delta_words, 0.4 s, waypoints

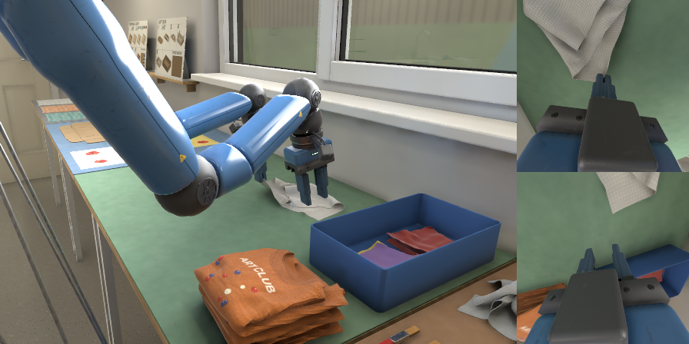R 124 335 845, 17 98 11, 86 -20 46, 34. L 6 379 1093, 10 99 6, -84 12 -53, 2. Base. Camera 1209, 0 32 95, 100 0 0

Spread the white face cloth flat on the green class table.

R right 6 down 23 away 28 tipnear 2 ccw 7 tipleft 2 L right 0 close 1 B500500500
